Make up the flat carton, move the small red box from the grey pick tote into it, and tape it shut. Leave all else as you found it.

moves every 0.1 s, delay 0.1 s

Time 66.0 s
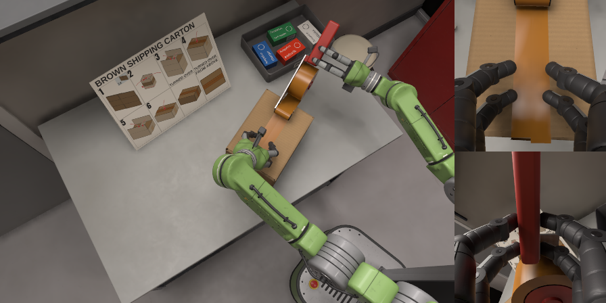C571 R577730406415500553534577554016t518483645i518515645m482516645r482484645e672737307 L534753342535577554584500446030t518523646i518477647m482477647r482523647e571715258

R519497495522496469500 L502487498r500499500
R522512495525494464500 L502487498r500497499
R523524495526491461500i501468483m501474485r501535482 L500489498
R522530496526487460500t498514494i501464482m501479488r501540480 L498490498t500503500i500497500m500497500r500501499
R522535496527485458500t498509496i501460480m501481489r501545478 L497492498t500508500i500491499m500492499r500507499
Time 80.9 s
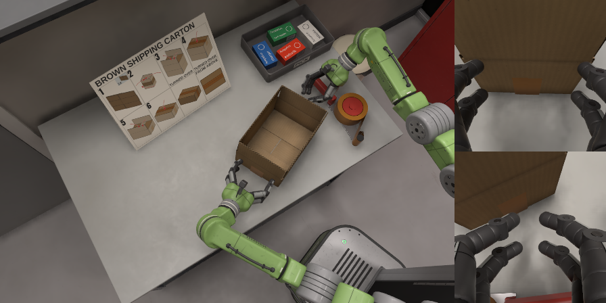C571 R585783401443575466451502587024t519480646i518519647m482519647r482481647e653735352 L531781327548547574584500445099t519558646i518443647m482442647r482557647e570751244

R562493510502508487500t500486500i500515500m500515500r500485500e520497494 Le498500501
R561493510502508487500t500492500e519495495 Le498501501
R561493510502509487500
R561493510503509487500
R562493510503509487500
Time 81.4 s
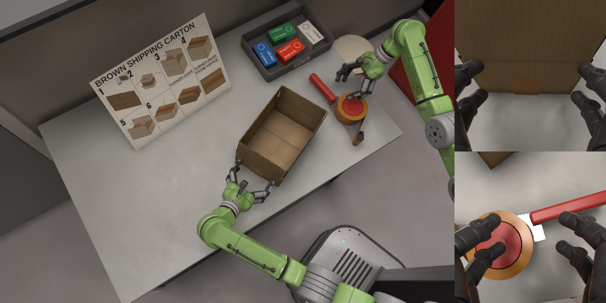C571 R616780407456587477466507594061t519462647i518538647m482538647r482462647e665733347 L531781327548547574584500445099t519558646i518443647m482442647r482557647e569751245

R562493509503509487500
R562493509503510488500
R562493510504511488500
R562493510505511489500e515502496
R561493509505511489500e515505498 Le499501501
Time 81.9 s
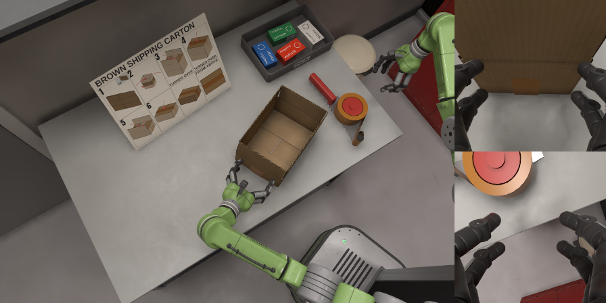C571 R648777413472595489484506599061t519461647i518539647m482539647r482462647e674731344 L531781326548547574584500445099t519558646i518443647m482442647r482557647e569751245

R561493509505511489500
R557492509505510490500
R537495505504506493500
R515498501
hold
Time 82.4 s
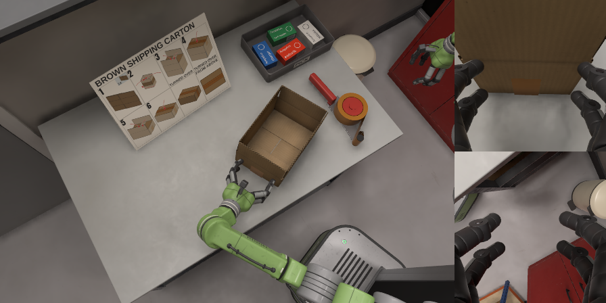C571 R676774419486599501502499600061t519461647i518539647m482539647r482462647e681732343 L531781327548547574584500445099t519558646i518443647m482442647r482557647e569752245

hold
hold
hold
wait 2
R500498499
hold
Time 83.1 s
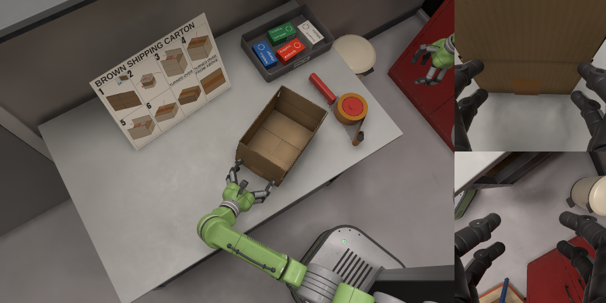C571 R676775419487599502502498600061t519461647i518539647m482539647r482462647e681733343 L531781327548547574584500445099t519558646i518443647m482442647r482557647e569752245

hold
hold
B501499503
B502497512
B503493524
B504489537
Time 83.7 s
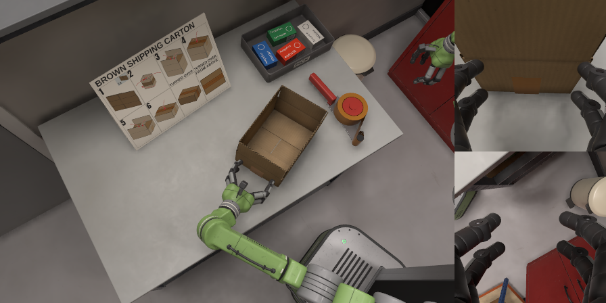C571 R674774420487599502500498600061t519461647i518539647m482539647r482462647e680733344 L530781325547547574584500446099t519558646i518443647m482442647r482557647e569752244

B506486549
B508484560
B510481569
B510479575
B511478579
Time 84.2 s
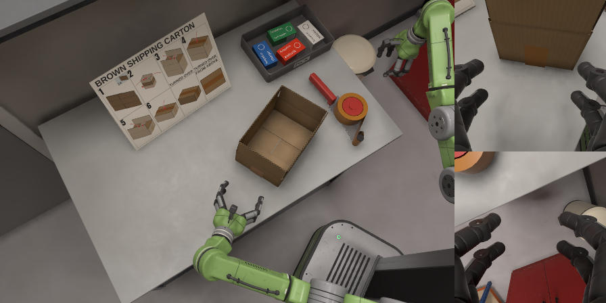C571 R644774427487599499482498598061t519461647i518539647m482539647r482462647e663733354 L520781308533547582593500463099t519558646i518443647m482442647r482557647e573752235

B511478580
R501499498 B511478579
B511479577
B510481572
B509483564
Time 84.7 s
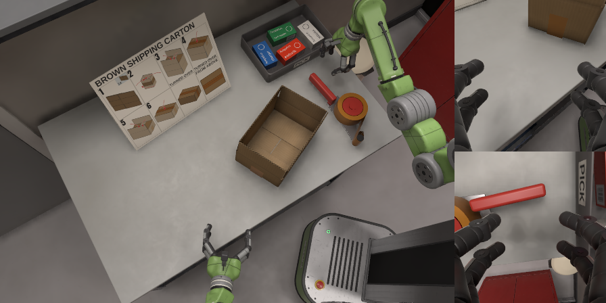C571 R596775427488599496455498589061t519461647i518539647m482539647r482462647e635733362 L510781278509548588600500490099t519558646i518443647m482442647r482557647e582752223

B507485554
B506488543
B504491531
B502495518
hold
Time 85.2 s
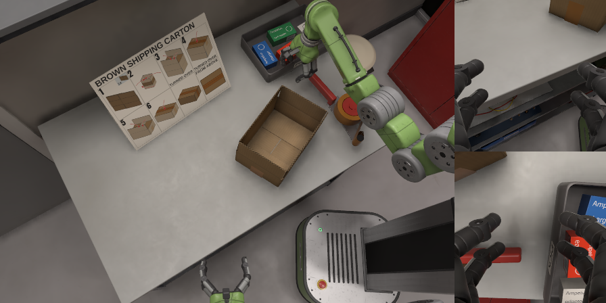C571 R566775420489599494440498580061t519461647i518539647m482539647r482462647e617733363 L508781258493547588600500508099t519558646i518443647m482442647r482557647e589752216

hold
hold
hold
hold
R504503523500500497500
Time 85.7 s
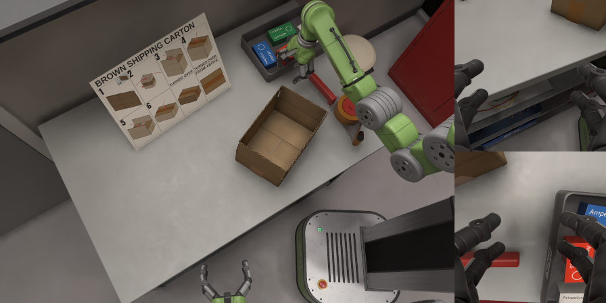C571 R565774419489599494439498579061t519461647i518539647m482539647r482462647e615733363 L508781256492547588600500509099t519558646i518443647m482442647r482557647e590752216

R507505546500500494500
R510506558500500493500
R510507558500500493500
R511509553501500493500
R510512545501500494500
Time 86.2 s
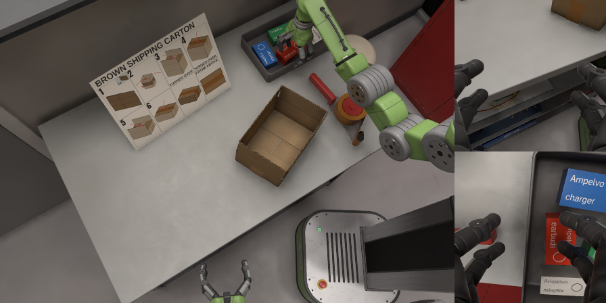C571 R568778443500600491439507579061t519461647i518539647m482539647r482461647e607724385 L508781257492548588600500509099t519558646i518443647m482442647r482557647e590752216

R509518532502500496500
R507521522
R504515512
R502505505
hold
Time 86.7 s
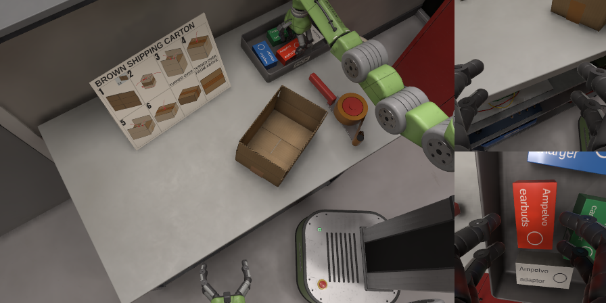C571 R571786456505600492440510579061t519461647i518539647m482539647r482461647e605721393 L508781256492547588600500509099t519558646i518443647m482442647r482557647e590752216

hold
R499512497
R499526496501500500500e497516498 Le499498500
R500531497e498516499 Le499497500
R500524499
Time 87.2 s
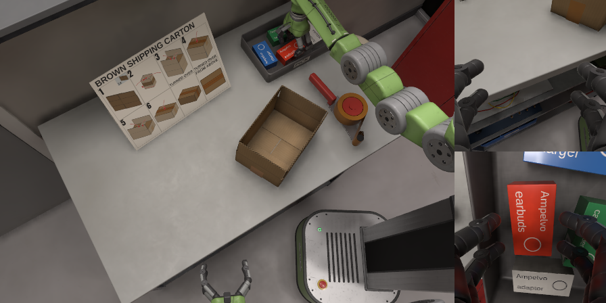C571 R570792456505600493440509579061t519461647i518539647m482539647r482461647e605724393 L508781256492547588600500509099t519558646i518443647m482442647r482557647e589752216

R501513499
hold
hold
Rt500503500i500497500m500497500r500503500
Rt500505500i500495500m500495500r500505500
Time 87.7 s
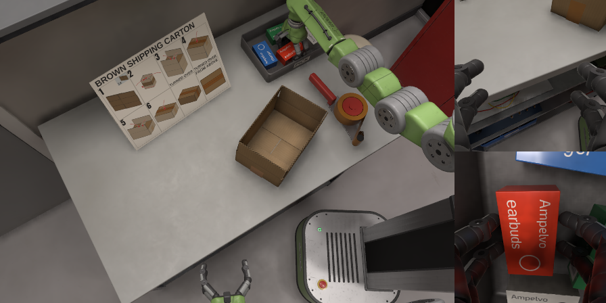C571 R570799456505600494440508579061t519461647i518539647m482539647r482461647e605727393 L508781256492547588600500509099t519558646i518443647m482442647r482557647e590751216

Rt500505500
Rt500505500i500495500m500495500r500505500
Rt499500500i500495500m500495500r500505500
Rt500503499i500495499m500495499r500504499
Rt500509498i500486497m500486497r500513497
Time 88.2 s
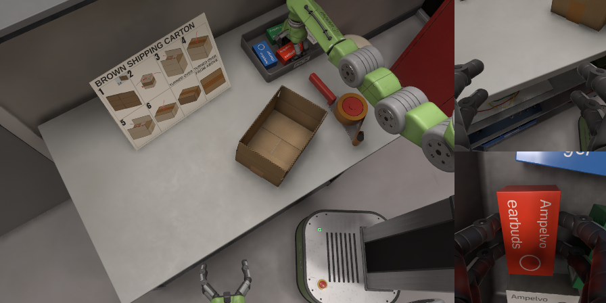C571 R570799456505600494440508579053t518466647i518535647m482534647r482466647e605727393 L508781256492547588600500509099t519558646i518443647m482442647r482557647e589751216

Rt500516496i500478494m500478494r500522494
Rt500518496i500476493m500476493r500525493
hold
Rt500516496r500523494
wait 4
R501498498
hold
hold
R501481498 L488482507495500502500t500494500i500504499m500505500r500496499
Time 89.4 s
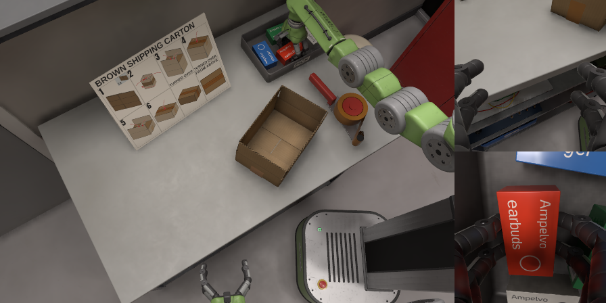C571 R570799456505600494440508579049t518468646i518533646m482533646r482468646e605727393 L508781256492547588600500509099t519558646i518443647m482442647r482557647e589751216

R501464497 L476464516489499503500
R500454493 L469453521486499504500i500504500m500505500r500496500
R499455485500497500500e499492491 L469455521486499504500i500505500m500505500r500495500
R496456475499482499500e498497483 L469455521487499504500i500506500m500505500r500494500e469465517
R493459465499466499500 L469455521487498504500t500499500m500505500
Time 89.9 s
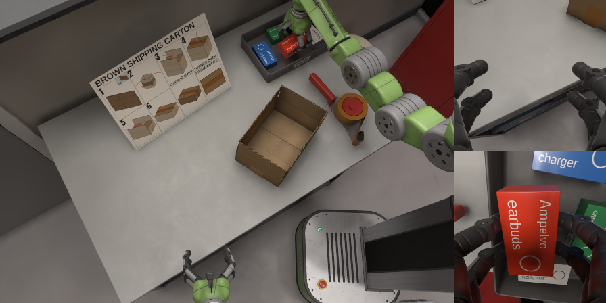C571 R569778451505600495432507573049t518468646i518533646m482533646r482468646e606724388 L493761266488565575599508509087t519552646i518449647m482449647r482551646e576735222

R491465455499457499500 L469456520486498504500t500497500i500505500m500505500r500495500
R490469452499457499500e499493466 L471457519487498505500t500496500i500505500m500505500r500494500e482470513
R494481467499472499500 L483472512492499503500t500496500i500505500m500505500
R499492485 L495488504t500496500i500505500m500505500r500495500
R502499497498498500500 Lt500497500i500505500m500505500r500495500
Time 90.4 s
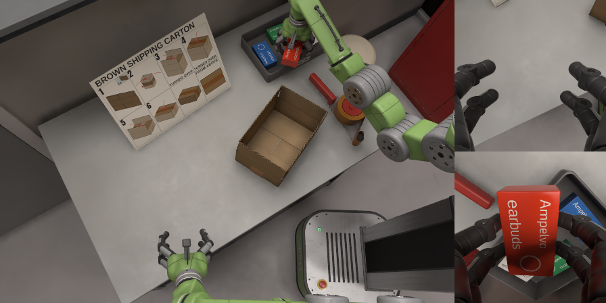C571 R565766434508600500404507528049t518468646i518533646m482533646r482468646e606724375 L481745273484576564599513509076t519548646i518456646m482455647r482544646e566722229

Lt500497500i500505500m500505500r500495500
Lt500496500i500505500m500505500r500495500
L501500498500500501500t500495500i500505500m500505500r500495500
L501500498t500495500i500505500m500505500r500495500
R500498498 Lt500495500i500505500m500505500r500495500
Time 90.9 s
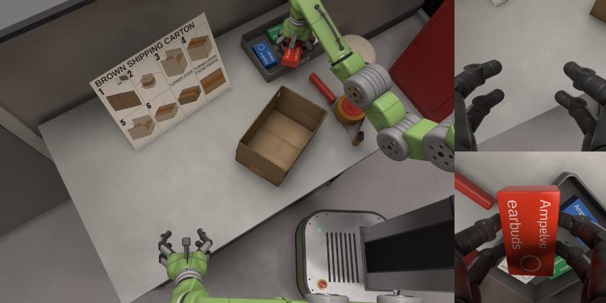C571 R566767434508600498404508527049t518468646i518533646m482533646r482468646e606723375 L481745273483576563599514509062t519541646i518463646m482463647r482536646e565722230

R500498498 Lt500495500i500505500m500505500r500495500
Lt500495500i500505500m500505500r500495500
Lt500495500i500505500m500505500r500495500
Lt500495500i500505500m500505500r500495500
Lt500495500i500505500m500505500r500495500
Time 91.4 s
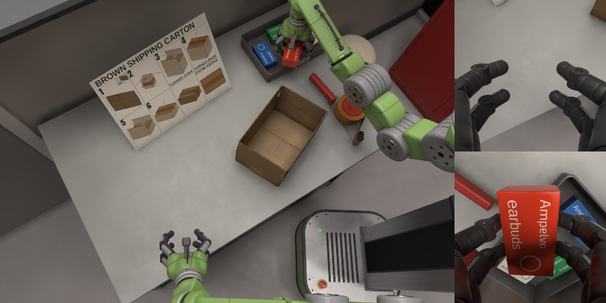C571 R565767434508600498404508527049t518468646i518533646m482533646r482468646e606723375 L481745273483576563599514509049t519534646i518469647m482469647r482530646e565722230

Lt500495500i500505500m500505500r500495500
Lt500495500i500505500m500505500r500495500 B500501498
Lt500495500i500505500m500505500r500495500 B498503490
Lt500495500i500505500m500505500r500495500 B497508478
Lt500496500i500505500m500505500r500495500 B495512464
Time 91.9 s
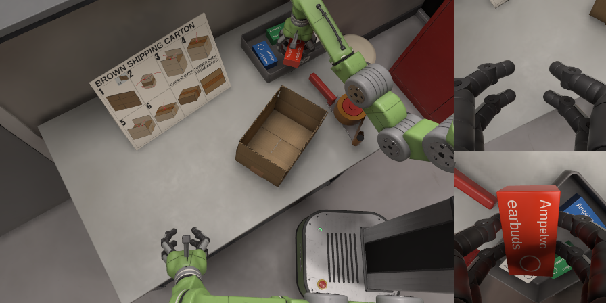C571 R568767435508600498405508529049t518468646i518533646m482533646r482468646e607723375 L481746276485576563599514507034t519527646i518476646m482476647r482523646e565722230

Lt500496500i500505500m500505500r500495500 B494517452
R502498497 Lt500496500i500505500m500505500r500495500 B492520442
Lt500496500i500505500m500505500r500495500 B491523434
Lt500496500i500505500m500505500r500495500 B490525426
Lt500496500i500505500m500505500r500495500 B490527421
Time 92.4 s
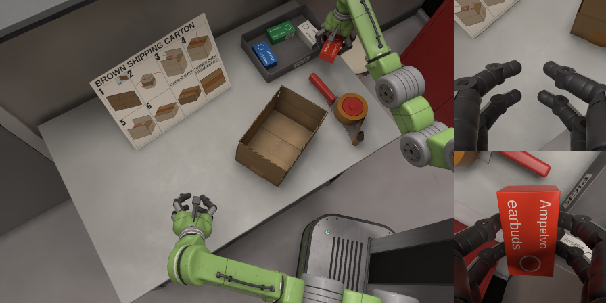C571 R605767440507600496412508547049t518468646i518533646m482533646r482468646e628723374 L488745301497576565598514488021t519520646i518483647m482483647r482516646e562722239

Lt500496500i500505500m500505500r500495500 B490528419
Lt500496500i500505500m500505500r500495500 B490528419
Lt500496500i500505500m500505500r500495500 B490528421
Lt500496500i500505500m500505500r500495500 B490526425
Lt500496500i500505500m500505500r500495500e500491501 B491524431
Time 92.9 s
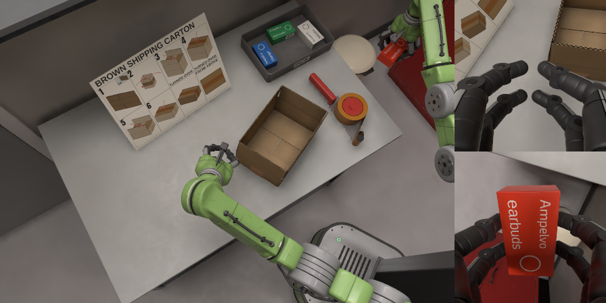C571 R657767434506600494429508570049t518468646i518533646m482533646r482468646e661723365 L506745334516576563591514461008t519514646i518490647m482490647r482509647e559721254

Re499501501 Lt500496500i500505500m500505500r500496500e501491500 B492521439
Lt500496500r500497500 B493517449
Lt500496501 B495513461
Lt500495500 B496509474
Lt500495500 B498505487
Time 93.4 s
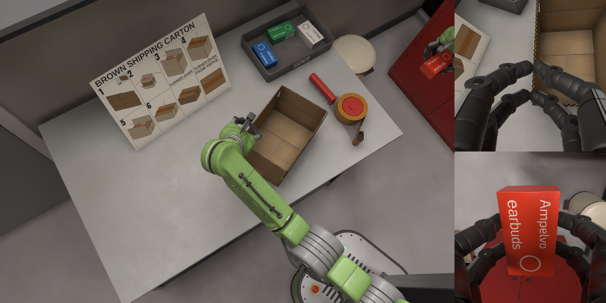C571 R691767422505600494443508582049t518468646i518533646m482533646r482468646e684723351 L524745353528576559581514444000t519508647i518495647m482493648r482507648e561719265

Lt500496498i500507497m500508497r500492497
Lt500496498
Li500507497
hold
hold
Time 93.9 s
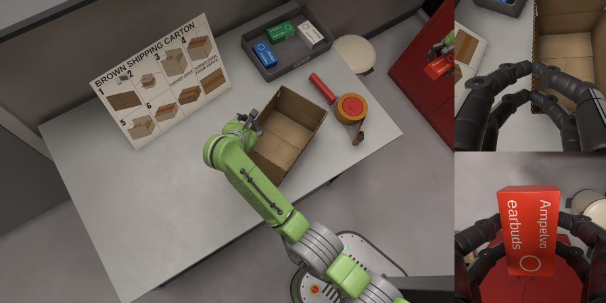C571 R692767422505600493444508582049t518468646i518533646m482533646r482468646e685723351 L524746354528576559581514443000t519507647i518495647m482494648r482506647e561720265

R476493494500492500500 L504507503
R451489491500484500500 L507516508500501500500r500493497
R438487489500480500500 L505519507m500507497
R438488489500480500500 L500515501r500494497
R438487489500480500500 L500512498t500497498m500506497
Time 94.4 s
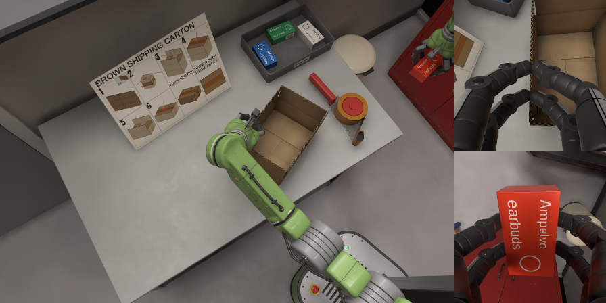C571 R670763418506600495425508566049t518468646i518533646m482533646r482468646e675721347 L526752356529576558581514442000t519507647i518495647m482494648r482506647e562722267

R440487489500480500500 L500510498
R440486489500480500500 L497505502i500505497
R440487489499480500500 L492502505m500504498r500496498
R439487490499480500500 L489503507i500506498m500505498r500495498
R439488490500480501500 L488504507i500505498m500503498r500497498
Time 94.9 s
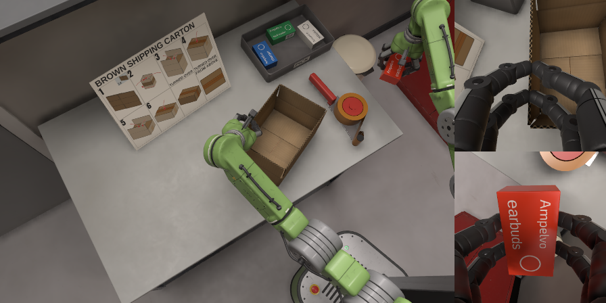C571 R643757413508600497408509539049t518468646i518533646m482533646r482468646e663717345 L524754358529576559581514442000t519508646i518495646m482495647r482505646e561721268

R439488490500480501500 L490504505i500506498m500504498
R440487489500480501500 L493503503
R440486489500480500500 L498494500t500497499m500504498r500498499
R441487489500480500500 L502485493m500503498r500498499
R441487489500480501500e464493506 L509481474497500499500i500504498m500501498r500499499
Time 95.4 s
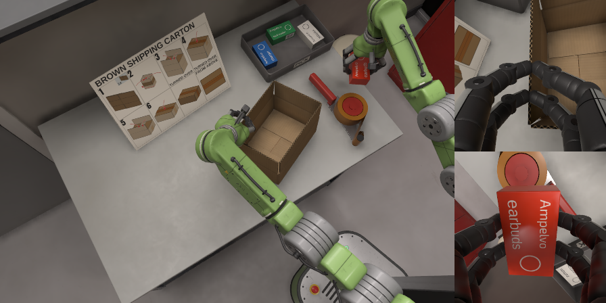C571 R608751408509600500400509500049t518468646i518533646m482533646r482468646e643709346 L520753360529576558581514442000t519508647i518496647m482494646r482506646e558715270

R441486488501480501500 L515484454494500498500t500497498
R443487484501481501500 L518493443494500496500
R446489479501481501500 L517501444495500494500
R451492472501479501500 L511504463496501495500m500503499
R455496465501478501500e476496483 L505501485e499499496
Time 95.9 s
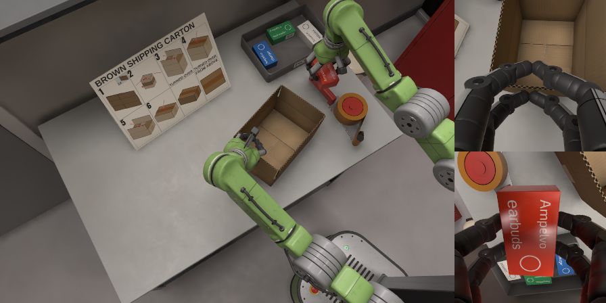C571 R582746401509600502405509469049t518468646i518533646m482533646r482468646e629705346 L527750338532578553582506443000t519508646i518495647m482493645r482506645e564723259

R459499458500478501500e480501477 Lt500498499r500498499e496499503
R463501454500478501500e481504474 L501500500
R465501450500478501500e483504473
R465500449500478501500 Li500503498
R466500448500478500500
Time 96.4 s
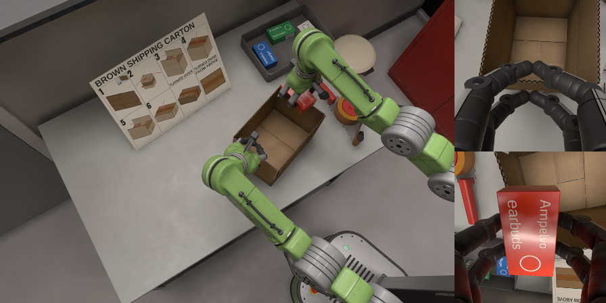C571 R561746378506600506425509435049t518468646i518533646m482533646r482468646e619705333 L527750337534579552581504442000t519509646i518496646m482493646r482506645e564724257

R468501452500480500500
R480500469500487500500
R493500488i499477494m499477494r499523494 Lm500504499
Ri499477494m499477494r499523494 L502499500
Ri499477494m499477494r499523494
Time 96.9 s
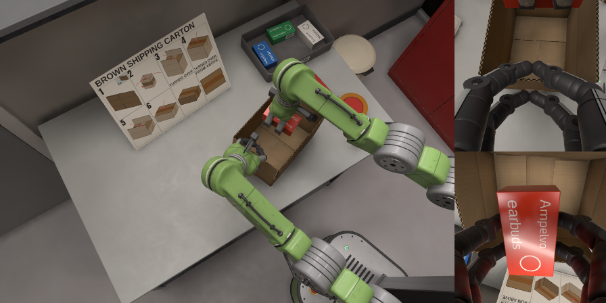C571 R549746362505600508442509419049t518468646i518533646m482533646r482468646e613706323 L527750337534579552581504442000t519508646i518495646m482493646r482506645e564723257

Ri499477494m499477494r499523494 Lr500497499
Ri499477494m499477494r499523494
R503499499i499477494m499477494r499523494
R505499500i499477494m499477494r499523494 L502499499
R505500500i499477494m499477494r499523494
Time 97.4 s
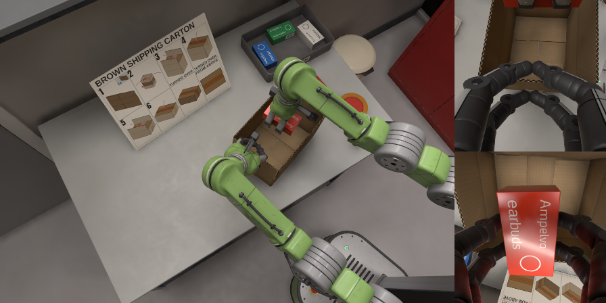C571 R550746362505600507442509419049t518468646i518533646m482533646r482468646e613706324 L527750337534579552581504442000t519508646i518495646m482493646r482507646e564724257

Ri499477494m499477494r499523494
Ri499477494m499477494r499523494
Ri499477494m499477494r499523494 L502499499
Ri499477494m499477494r499523494
R499502500500502500500i499477494m499477494r499523494 L496498504502500500500
R493507502500505500500i499477494m499477494r499523494 L486496514505501501500
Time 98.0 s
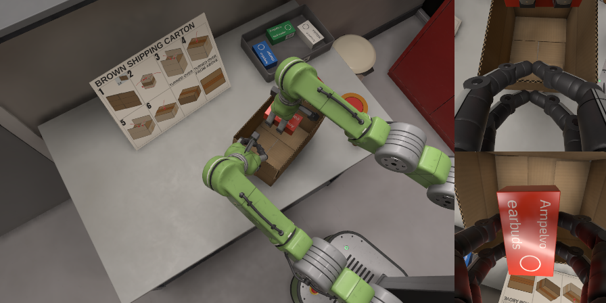C571 R550747363505600507442509419049t518468646i518533646m482533646r482468646e613706324 L527750337534579552581504442000t519508646i518495646m482493646r482507646e564724257

R491518503500505500500i499477494m499477494r499523494 L480496523507500503500
R494532502500503500500i499477494m499477494r499523494 L481498528508496505500
R500542500i499477494m499477494r499523494 L489501530507494506500
R503545499500500501500i498477494m498477494r498523494 L499502530506494506500
R504546499i498477494m498477494r498523494 L506503526505495505500t500497499
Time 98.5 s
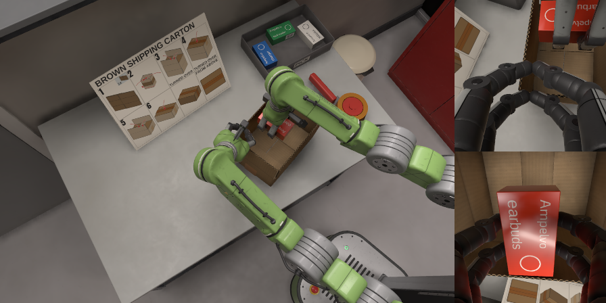C571 R547761364506600507437509423049t518468646i518533646m482533646r482468646e611712325 L519750350527574561583514446000t519508646i518495646m482493646r482506646e559721262

R503547499i498477494m498477494r498523494e502531500 L509504519504496504500e504505505
R502547499i498477494m498477494r498523494e500518500 L508505512503497502500e506511505
R501546499i498477494m498477494r498523494 L506507506
R501542499i498477494m498477494r498523494 L503507502
R502538498i498477494m498477494r498523494 L502508500
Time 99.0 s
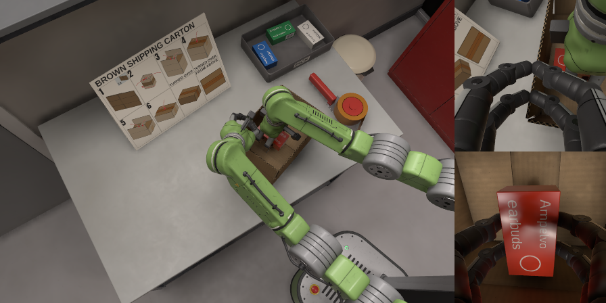C571 R547786364506600506437509422049t518468646i518533646m482533646r482468646e612724324 L521753358521572566585520451000t519508646i518495646m482493646r482506646e563726265

R502530498i498477494m498477494r498523494 L502506499
R502524499i498477494m498477494r498523494 L502505499
R502515499i498477494m498477494r498523494 L499504501i500505498m500504499r500497499
R502507499i498477494m498477494r498523494 L495504504m500503499
Ri498477494m498477494r498523494 L492504507t500498499
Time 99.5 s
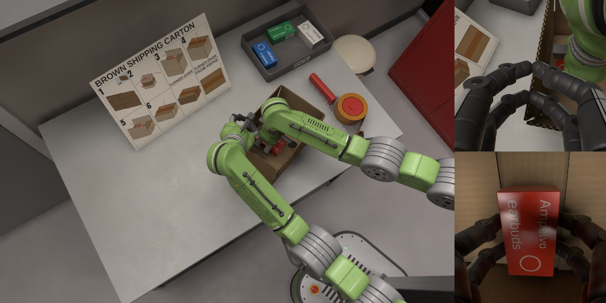C571 R547799364506600507437509422049t518468646i518533646m482533646r482468646e612729324 L521755359521572566585521451000t519508646i518495646m482494646r482505645e563727265

Ri498477494m498477494r498523494 L490505509m500502499r500498500
Ri498477494m498477494r498523494 L490506509r500499500
Ri498477494m498477494r498523494 L491507508m500502499
Ri498477494m498477494r498523494 L497505503r500499499
Ri498477494m498477494r498523494 L504500496m500501499r500499499
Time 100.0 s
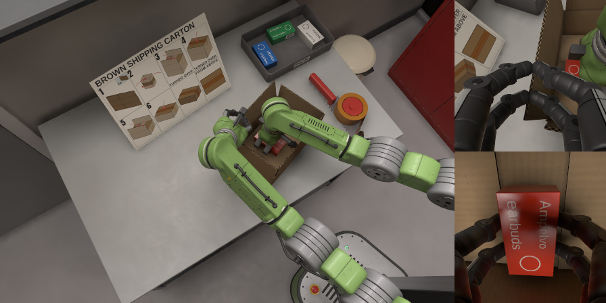C571 R547799364505600507438508422049t518468646i518532646m482532646r482468646e612729324 L516756363521572566585521451000t519508646i518496646m482494645r482506645e559720269

R502501499i498477494m498477494r498523494 L509492492r500499499
R502499499i498477494m498477494r498523494 L510482492
Ri498477494m498477494r498523494 L508478494
Ri498477494m498477494r498523494 Li500503499m500499500r500499499
Ri498477494m498477494r498523494 L503495498
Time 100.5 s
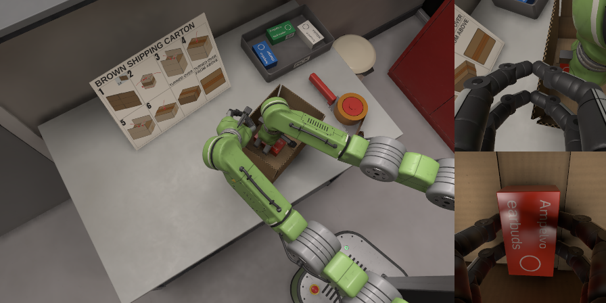C571 R547799364505600507438509422049t518468646i518532646m482533646r482468646e613729324 L519750360521572566585521451000t519508646i518496646m482494645r482507645e561722267

Ri498477494m498477494r498523494 Lt500502501i500498501m500491502r500509502
Ri498477494m498477494r498523494 Lt500499501m500494502r500506502
Rt500508499i499488498m499488498r499512498 L501499495499500500500t500499500m500496501
Rt500501500i500499500m500499500r500501500 L499499489498501500500t500497499
Rt500499500i500501500m500501500r500499500 L497499484497502499500i500501500m500501500r500499500
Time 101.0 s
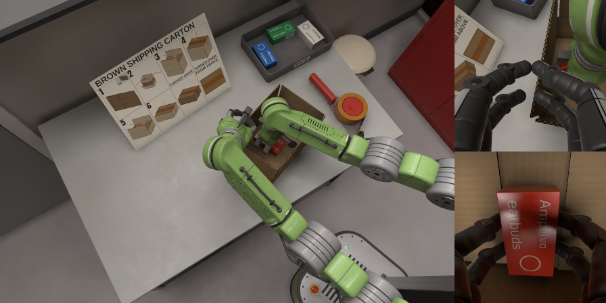C571 R547799364505600507438509422049t518467646i518533646m482533646r482467646e613730324 L519749359521573565585520451000t519508647i518493647m482488647r482513647e561722266

Rt500499500i500501500m500501500r500499500 L497499483497503499500t500498500m500502500r500498500
R502497499t500498500i500501500m500501500r500499500 L497499483497503499500t500498499i500505497m500503498r500497498
R502493499t500498500i500502500m500502500r500498500 L497501483496503499500t500489493i500519489m500516491r500483491
R502485499t500494500i500506500m500506500r500494500 L497500483496503498500t500480488i500530480m500528483r500472483
R502476499t500495500i500505500m500505500 L497499483497503498500t500486492i500522488m500518491r500482491
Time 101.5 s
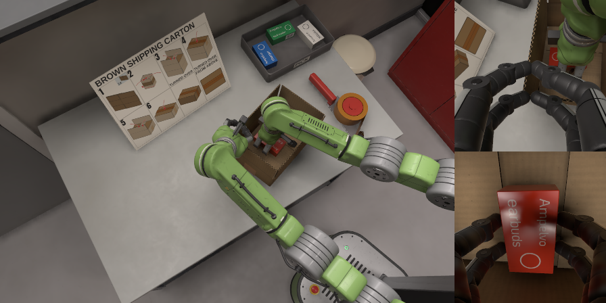C571 R547797364505600507437509422056t518464647i518536647m482536647r482464647e613729324 L517750351525576560582515446000t519506645i518495645m482495643r482506643e559720264

R501464499t500505500i500495500m500495500r500505500 L497499483497502499500t500494497i500511495m500505498r500494498
R502454499t500505500i500495500m500495500r500505500 L498499483496502499500t499500500i500502500m500496503r500503502
R502446499499501500500t500505500 L498499483496503499500t500501500m500496502r500503502
R502441500499502500500t500505500i500495500m500495500r500505500 L497499483497503499500i500502499r500503501
R504440502497507500500t500505500i500495500m500495500r500505500 L498501484497503499500t500499499m500499500r500501500
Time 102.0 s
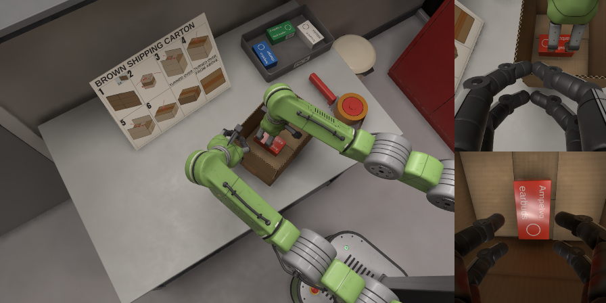C571 R547776364505600507437508423052t518466647i518534647m482534647r482466647e613723324 L515750342530578554580510441000t518508646i518495646m482492645r482508645e556717261

R508445504494514500500t500505500i500495500m500495500r500505500 L500503485497502499500
R515455509491523502500t500505500i500495500m500495500r500505500 L501505487497502499500m500501500r500499500
R522466516488533503500t500505500i500495500m500495500r500505500e511477525 L504508489497502499500e497497500
R529477522485540503500t500505500i500495500m500495500r500505500e518491530 L506509491498502499500m500501500r500499500e499507499
R535487528483543503500t500505500i500495500m500495500r500505500e525497532 L508512493498501499500m500501500r500499500
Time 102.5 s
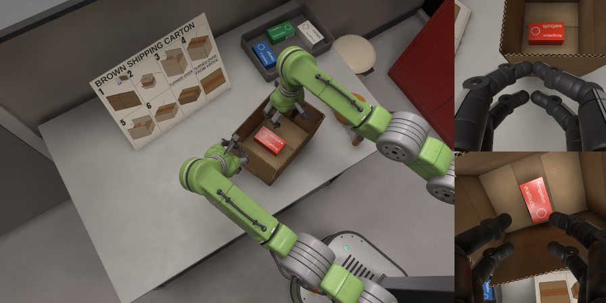C571 R552753368501600492412497452037t518474647i518527647m482527647r482473647e615705330 L515753335533580549578506438000t518509645i518495646m482492645r482508645e555716259

R538494530482544504500t500505500i500495500m500495500r500505500e531502531 L508514493498501499500t500498499e500506500
R537497530483544504500t500505500i500495500m500495500r500505500 L509513494m500501500r500499500e503508499
R536501529483544504500t500505500i500495500m500495500r500505500 L509514493499501500500e503512498
R534503528483544504500t500505500i500495500m500495500r500505500 L508514492498502500500i500503499e502512499
R530509526484543504500t500505500i500495500m500495500r500505500 L507512492e502507499
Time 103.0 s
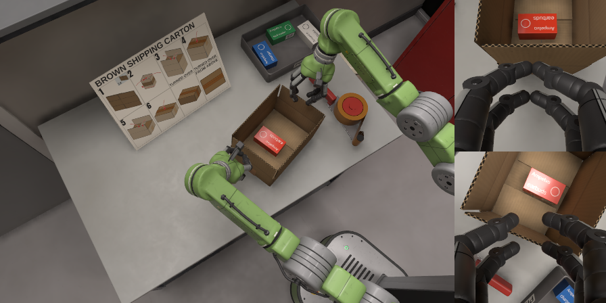C571 R569751384478593470405488530022t518482647i518520647m482520647r482480647e631705344 L518760332535581547577503436000t518508645i518495646m482493645r482508645e558722257

R525519521485541504500t500505500i500495500m500495500r500505500e518511507 L507514493498501499500e502508499
R519531515486538503500t500505500i500495500m500495500r500505500 L507514493498501499500
R514542509488534503500t500505500i500495500m500495500r500505500 L507514493
R510539504491525503500t500505500i500495500m500494500r500505500 L506511493499501500500t500497500
R504519501496512502500t500505500i500495500m500494500r500506500
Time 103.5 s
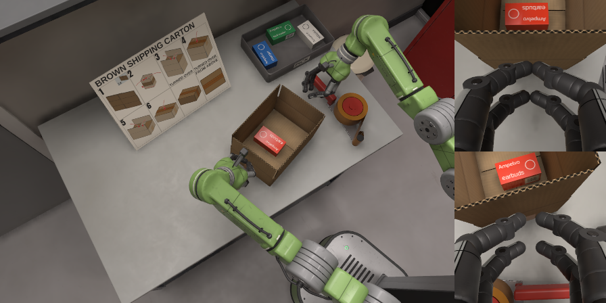C571 R578766393452583471446499584008t518489647i518513647m482513647r482487647e647715345 L521767329537582544576501435000t518508645i518495646m482493645r482508645e560727256

Rt500505500i500495500m500494500r500506500
R500499498500500500500t500504500i500495500m500494500r500506500 Lt500498499
Ri500494500r500505500
Rt500509496i500486494m500486494r500514494
Rt500519489i500473484m500473484r500527484
